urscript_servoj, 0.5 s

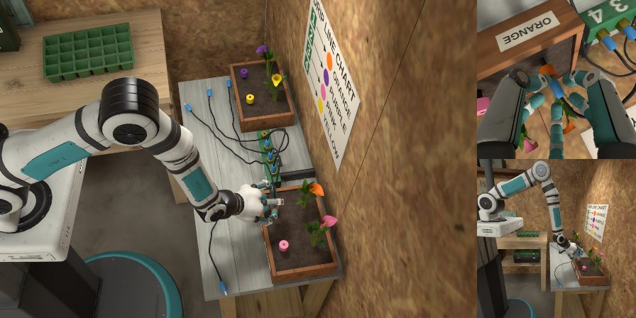R joints -6 54 115 -27 -38 7, 645 140 135, 65 36 -67, 58 32 74, 38, tips 0 -25 147, 26 -8 146, 16 22 147, -16 22 147, -26 -8 146. Torso joints 871. Base. Camera 573 -483 1342, -1 54 -84, 100 0 -2
servoj([-0.1132, 0.9423, 2.0099, -0.4797, -0.6699, 0.1194])
rq_move(194)
set_thumb([0.000, -0.025, 0.147])
set_index([0.026, -0.008, 0.146])
set_middle([0.016, 0.022, 0.147])
set_ring([-0.016, 0.022, 0.147])
set_little([-0.026, -0.008, 0.146])
set_torso([0.871])
set_base([0.000, 0.000, 0.0000])

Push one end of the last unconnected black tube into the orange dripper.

servoj([-0.1178, 0.9180, 2.0101, -0.4889, -0.6481, 0.1364])
rq_move(202)
set_thumb([0.000, -0.024, 0.147])
set_index([0.023, -0.008, 0.146])
set_middle([0.014, 0.020, 0.147])
set_ring([-0.014, 0.020, 0.147])
set_little([-0.023, -0.008, 0.146])
